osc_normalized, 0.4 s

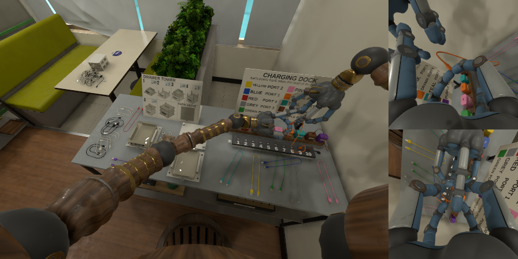R 585 -508 335, 4 20 -98, 79 -60 -9, 55, tips 0 -37 179, 38 1 178, 0 38 179, -38 0 179. L 588 -501 255, -10 -100 0, -100 10 0, 0, tips 0 9 163, 124 0 174, 0 -10 163, -122 0 175. Base. Head 0 54. Camera 110 -6 884, 59 0 -81, 0 -100 0

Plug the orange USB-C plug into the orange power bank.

[0.004, 0.007, -0.045, 0.000, 0.000, 0.000, 0.46, 0.000, 0.008, 0.002, -0.011, 0.000, 0.001, 0.000, -0.014, 0.002, 0.019, 0.000, 0.000, 0.002, -0.001, -0.001, 0.000, 0.000, 0.000, 0.99, 0.000, 0.000, 0.000, 0.000, 0.000, 0.000, 0.000, 0.000, 0.000, 0.000, 0.000, 0.000, 0.000, 0.000, 0.000, 0.000, 0.000]
